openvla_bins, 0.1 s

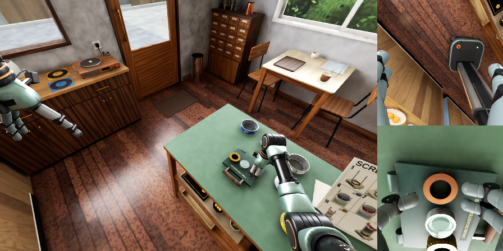R 343 230 812, 0 69 72, -64 55 -53, 51, tips 0 -35 132, 12 33 133, -12 33 133. L -367 17 412, 0 69 72, 100 -1 1, 126, tips 0 75 145, 12 -74 147, -12 -74 147. Base. Camera 782, 0 -69 -72

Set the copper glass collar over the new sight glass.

128 131 132 128 128 128 104 128 128 128 128 128 128 128 128 128 128 128 128 128 128 128 255 128 128 128 128 128 128 128 128 128 128 128 128
